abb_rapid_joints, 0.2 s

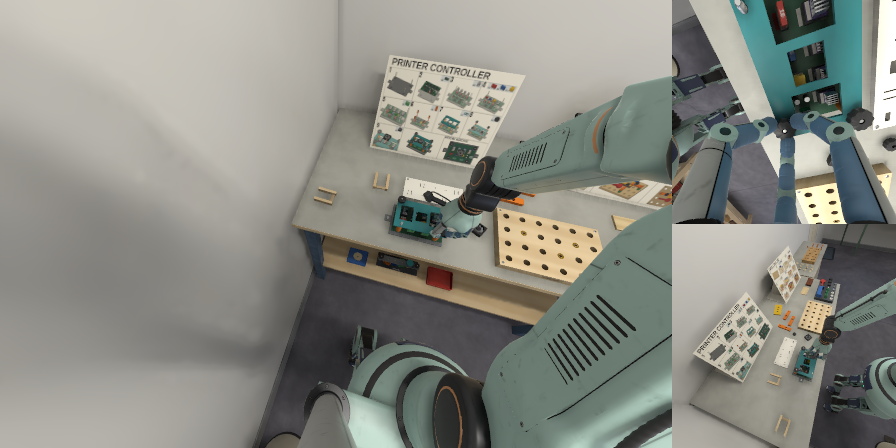R joints 0 20 123 0 30 47, 387 3 70, 0 0 -100, 69 -73 0, 19, tips 0 -17 145, 18 6 146, -10 11 145. Torso joints 288. Base. Camera 32 227 669, 44 13 -89, 28 -96 0
MoveAbsJ [-0.3,19.7,123.4,0.5,29.8,46.6], vmax, fine, tool0;
g_MoveTo 18.7;
Set_thumb [0.0,-17.4,145.2];
Set_index [18.2,6.3,146.3];
Set_middle [-10.4,11.4,145.3];
Set_torso [288.3];
Set_base [0.0,0.0,0.0];

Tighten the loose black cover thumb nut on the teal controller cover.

MoveAbsJ [-0.3,19.7,123.1,0.5,30.0,46.2], vmax, fine, tool0;
g_MoveTo 4.6;
Set_thumb [0.0,-10.4,142.2];
Set_index [7.2,3.3,142.3];
Set_middle [-3.4,4.4,141.3];
